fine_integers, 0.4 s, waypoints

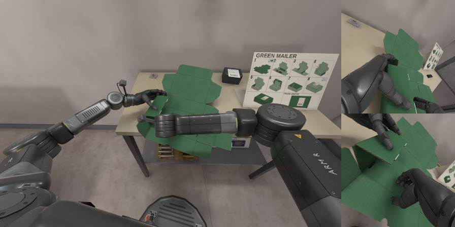R 425 95 898, 7 -1 -100, 99 -8 7, 43, tips 15 18 124, 21 76 126, 4 76 125, -12 76 121, -27 78 109. L 543 182 972, -1 -96 -27, -100 -1 9, 96, tips 16 26 115, 21 -121 115, 4 -121 117, -12 -120 113, -28 -117 92. Base. Head 13 45. Camera 87 21 1385, 66 16 -73, 23 -97 -1
42540,9458,89807,22724,20877,782,4304,1503,1793,12412,2084,7571,12567,394,7624,12521,-1233,7615,12129,-2736,7821,10892,54277,18164,97227,14491,-13421,9986,9600,1589,2643,11501,2132,-12050,11533,439,-12064,11676,-1240,-12050,11306,-2839,-11744,9191,0,0,0,2285,7823

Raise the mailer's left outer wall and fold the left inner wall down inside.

43060,9312,89774,24154,22103,-2142,4382,1500,1712,12439,2154,7637,12557,392,7670,12598,-1230,7621,12125,-2708,7784,10876,52857,18036,96954,14517,-13483,10160,9583,1389,2643,11401,2175,-11906,11627,450,-12028,11690,-1245,-12048,11310,-2825,-11748,9171,0,0,0,2278,7821
